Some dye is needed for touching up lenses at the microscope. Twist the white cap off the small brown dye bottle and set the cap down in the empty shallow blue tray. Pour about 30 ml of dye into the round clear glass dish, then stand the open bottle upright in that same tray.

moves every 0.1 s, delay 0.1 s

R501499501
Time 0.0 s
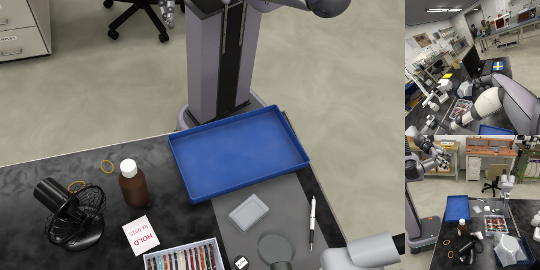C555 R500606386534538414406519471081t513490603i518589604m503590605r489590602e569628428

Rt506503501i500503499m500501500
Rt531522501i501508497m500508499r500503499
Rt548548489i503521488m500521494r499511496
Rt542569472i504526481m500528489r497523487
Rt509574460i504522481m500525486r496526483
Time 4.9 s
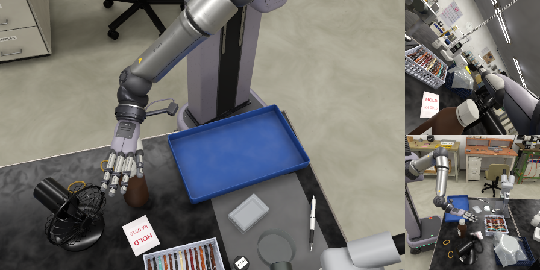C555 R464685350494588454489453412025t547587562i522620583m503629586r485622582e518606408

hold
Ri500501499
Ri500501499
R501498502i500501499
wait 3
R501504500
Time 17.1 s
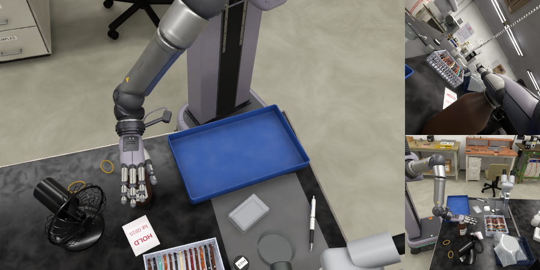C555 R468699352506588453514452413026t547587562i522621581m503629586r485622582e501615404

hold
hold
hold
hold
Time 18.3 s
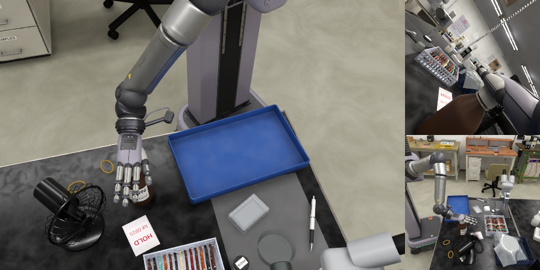C555 R466695351500588452498452412026t547587562i522621581m503629586r485622582e505609407

hold
hold
R500500501500501500500
hold
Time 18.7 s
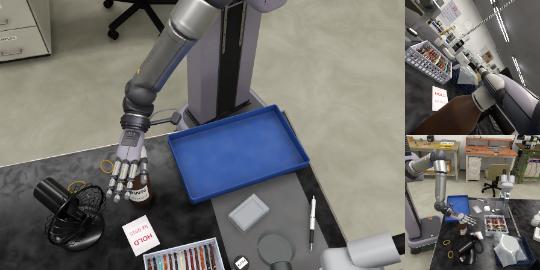C555 R465694351495588452486452413026t547587562i522621581m503629586r485622582e508607407

hold
R502502500500500501500
R504504500501500501500
R506508500
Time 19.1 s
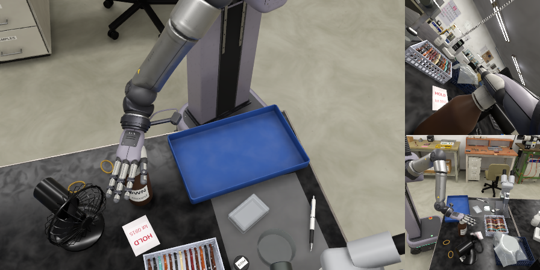C555 R465694351494588452486452413026t547587562i522621581m503629586r485622582e508607407

R506511500501500501500
R504512500
R502512500501500501500
R501512500
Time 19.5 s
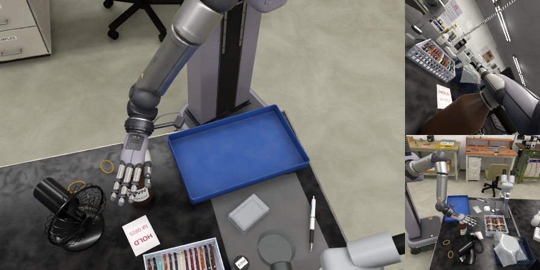C555 R467698351493588453487453413026t547587562i522621581m503629586r485622582e509609406

R501513501
R501515501
R501516501501499500500
R501518501500496500500
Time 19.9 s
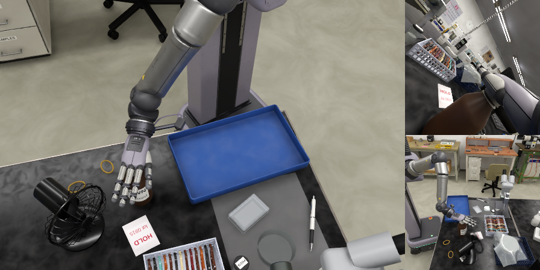C555 R467699351493588453487453413026t547587562i522621581m503629586r485622582e509610405

R501521501500492500500
R502523501500487500500
R502525502501483500500
R503527502501479500500
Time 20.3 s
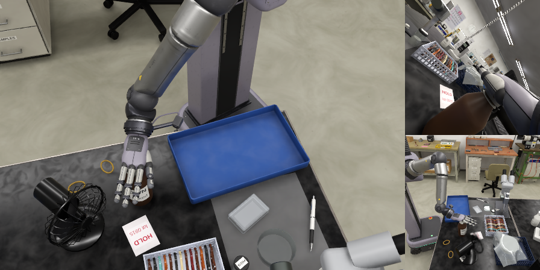C555 R468699351496588453494452412026t547587562i522621581m503629586r485622582e507612405

R503529503501476500500
R503535504500470499500
R502541505500465499500
R498505495501500500500
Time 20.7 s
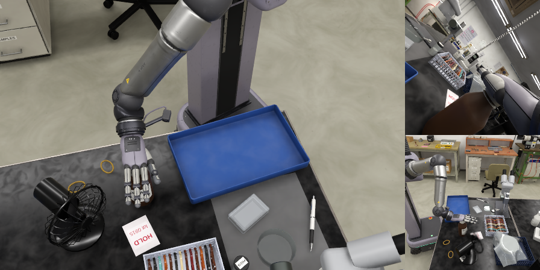C555 R470699352508588454518453414026t547587562i522621581m503629586r485622582e503616404

R495505494501510500500
hold
R498506498
hold
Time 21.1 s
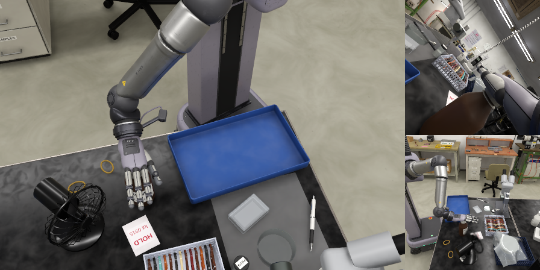C555 R470698350508589456520455413026t547587562i522621581m503629586r485622582e504615404

hold
R500506499
R500505500500500499500
R500504500
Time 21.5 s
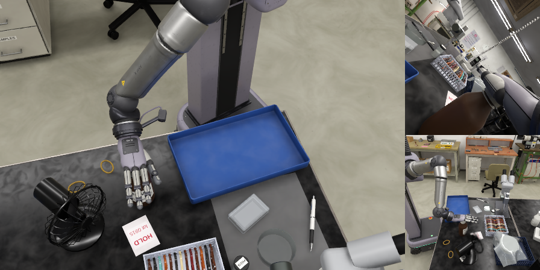C555 R469698350509589454520454414026t547587562i522621581m503629586r485622582e503615404

R500503500
R500502500
hold
R501500501
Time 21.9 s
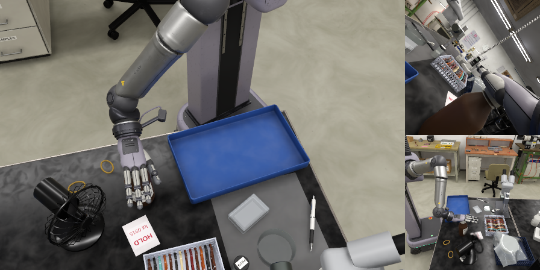C555 R469698350509589454520454414026t547587562i522621581m503629586r485622582e503614404

hold
R501499501
hold
R501497501
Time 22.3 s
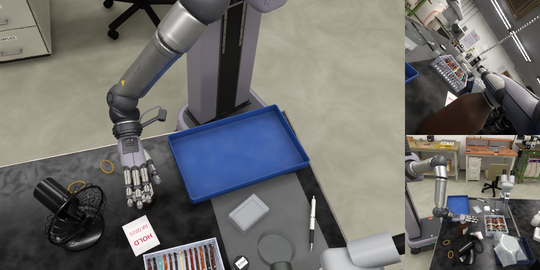C555 R469698351509589455520454414026t547587562i522621581m503629586r485622582e503614405

R501495501
R500491501500502500500
R499488501500504500500
R499487502500510499500
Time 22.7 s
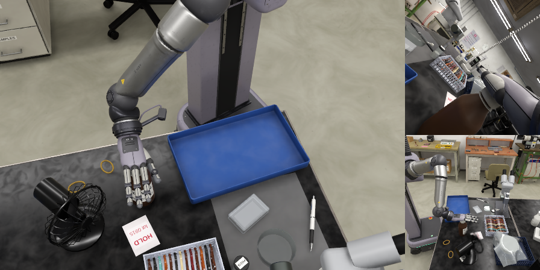C555 R469697351509589454519454414026t547587562i522621581m503629586r485622582e504613405

R498488502499516499500
R497491502499521499500
R497494501499523500500
R498497501500520500500
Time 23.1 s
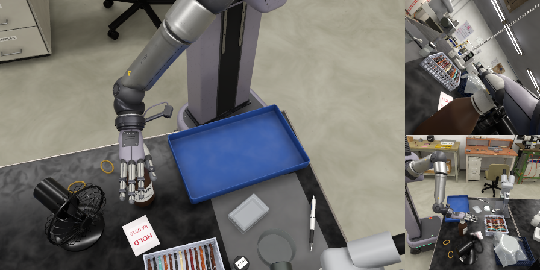C555 R468693351503588453505453412026t547587562i522621581m503629586r485622582e508608407

R499499500500515500500
hold
hold
hold
